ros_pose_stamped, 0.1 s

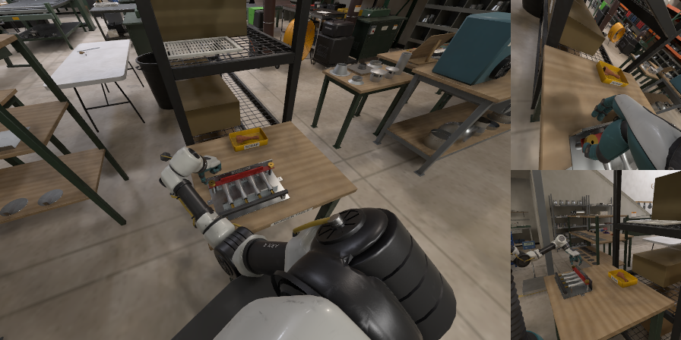R 560 -258 92, 1 -1 -100, 51 -86 1, 50, tips 15 14 124, 24 79 125, 7 79 126, -10 40 66, -22 39 60. Base. Head -42 47. Camera 51 -57 682, 50 -46 -73, -67 -74 0
pose: {position: {x: 0.5604, y: -0.2579, z: 0.0923}, orientation: {x: 0.964, y: 0.265, z: 0.001, w: 0.007}}
gripper: {position: 0.0498}
thumb: {thumb_x: 0.0150, thumb_y: 0.0142, thumb_z: 0.1245}
index: {index_x: 0.0236, index_y: 0.0787, index_z: 0.1252}
middle: {middle_x: 0.0067, middle_y: 0.0792, middle_z: 0.1256}
ring: {ring_x: -0.0102, ring_y: 0.0399, ring_z: 0.0660}
little: {little_x: -0.0217, little_y: 0.0387, little_z: 0.0598}
base: {forward: 0.0000, left: 0.0000, turn_left: 0.000}
head: {pan: -0.740, tilt: 0.820}

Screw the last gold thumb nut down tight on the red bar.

pose: {position: {x: 0.5549, y: -0.2546, z: 0.0946}, orientation: {x: 0.982, y: 0.189, z: 0.000, w: 0.022}}
gripper: {position: 0.0380}
thumb: {thumb_x: 0.0150, thumb_y: 0.0202, thumb_z: 0.1235}
index: {index_x: 0.0236, index_y: 0.0757, index_z: 0.1252}
middle: {middle_x: 0.0067, middle_y: 0.0763, middle_z: 0.1246}
ring: {ring_x: -0.0103, ring_y: 0.0401, ring_z: 0.0654}
little: {little_x: -0.0207, little_y: 0.0387, little_z: 0.0588}
base: {forward: -0.0001, left: 0.0000, turn_left: 0.000}
